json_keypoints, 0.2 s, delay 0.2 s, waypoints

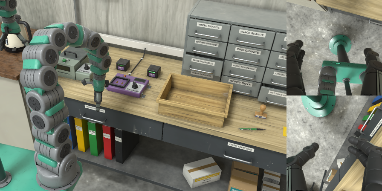R 420 -256 681, -10 6 -99, 93 37 -7, 64, tips 0 -43 145, 12 38 146, -12 38 146. L 493 207 879, 1 0 -100, 7 -100 0, 126, tips 0 75 145, 12 -74 147, -12 -74 147. Camera -753 -781 1648, 79 20 -58, 26 -97 2
{"right": {"points": [432.8, -264.1, 800.1, 381.7, -271.6, 684.0, 459.2, -241.1, 678.0], "thumb": [0.0, -42.7, 145.5], "index": [11.5, 38.0, 146.4], "middle": [-11.5, 38.0, 146.4]}, "left": {"points": [492.2, 207.1, 998.5, 498.1, 134.0, 878.7, 487.5, 279.7, 878.3], "thumb": [0.0, 75.1, 145.4], "index": [11.5, -74.1, 146.5], "middle": [-11.5, -74.1, 146.5]}}

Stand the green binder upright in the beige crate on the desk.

{"right": {"points": [441.5, -198.6, 721.4, 387.4, -196.4, 605.3, 476.6, -188.6, 598.6], "thumb": [0.0, -43.7, 145.8], "index": [11.5, 43.7, 146.9], "middle": [-11.5, 43.7, 146.8]}, "left": {"points": [491.9, 232.6, 998.4, 501.7, 159.9, 878.6, 483.4, 304.9, 878.3]}}
